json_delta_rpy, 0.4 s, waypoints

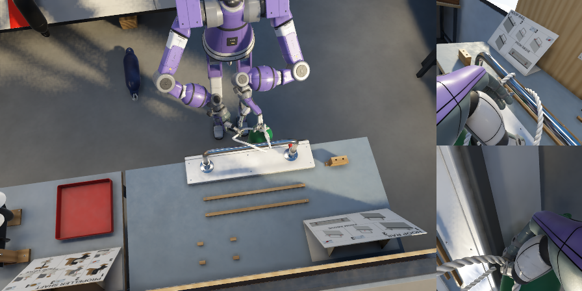R 416 -12 51, 70 71 3, 17 -13 -98, 0, tips 15 41 123, 21 50 125, 4 47 124, -12 47 122. L 469 14 244, 66 -39 -64, -44 -89 9, 52, tips 15 -14 125, 21 -81 126, 4 -80 126, -12 -81 122. Base. Camera 1114 -164 1689, -37 2 -93, 13 99 -3

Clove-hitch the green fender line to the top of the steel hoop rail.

{"right": {"position": {"x": -0.2, "y": 0.0, "z": 0.2}, "rotation": {"roll": 0.0, "pitch": -0.1, "yaw": 0.1}, "thumb": {"thumb_x": 6.9, "thumb_y": 40.8, "thumb_z": -25.4}, "index": {"index_x": -3.1, "index_y": -26.1, "index_z": -14.9}, "middle": {"middle_x": 0.8, "middle_y": -9.3, "middle_z": -6.8}, "ring": {"ring_x": -0.5, "ring_y": 0.0, "ring_z": 0.1}}, "left": {"position": {"x": 40.8, "y": 5.7, "z": -57.3}, "rotation": {"roll": 17.4, "pitch": -1.2, "yaw": 18.0}, "grip": 0.78, "thumb": {"thumb_x": 0.0, "thumb_y": 11.8, "thumb_z": -0.1}, "index": {"index_x": 0.0, "index_y": -10.8, "index_z": 0.0}, "middle": {"middle_x": 0.0, "middle_y": -11.6, "middle_z": -0.1}, "ring": {"ring_x": 0.0, "ring_y": -11.0, "ring_z": 0.0}}, "base": {"forward": 0.1, "left": -0.1, "turn_left": 0.0}}
